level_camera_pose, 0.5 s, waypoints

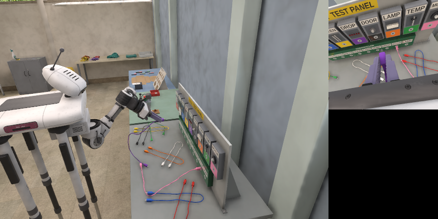R -48 496 955, 76 63 15, 19 0 -98, 13. Base. Camera 879, -2 42 91, 100 4 0
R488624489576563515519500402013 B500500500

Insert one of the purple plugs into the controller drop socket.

R505670489570571514519500402000
